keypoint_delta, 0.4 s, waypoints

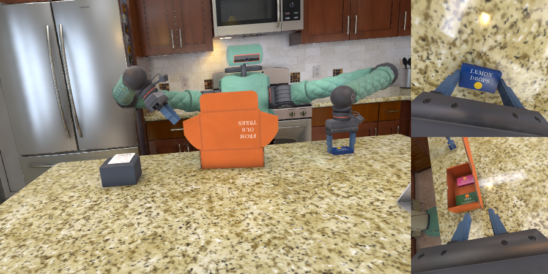R -126 195 1073, 64 77 -7, -12 1 -99, 40. L 516 376 1139, 0 100 0, -99 0 -11, 82. Base. Camera 1307, -2 24 97, 100 8 0

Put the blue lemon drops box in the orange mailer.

R500501500501498499501498499 L498468499505500500496500499 B500500500
